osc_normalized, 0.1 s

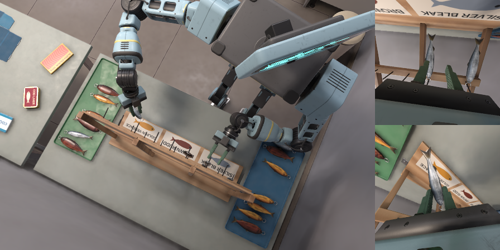R 487 -341 138, 36 31 -88, -89 40 -22, 25. L 452 74 128, 98 6 -17, -3 99 13, 41. Base. Camera 601 25 1447, -15 -11 -98, -59 81 0

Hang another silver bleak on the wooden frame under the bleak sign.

[-0.027, 0.148, 0.024, 0.071, -0.069, -0.065, 0.59, -0.045, 0.081, -0.018, 0.059, 0.086, -0.056, 0.09, 0.000, 0.000, 0.000]
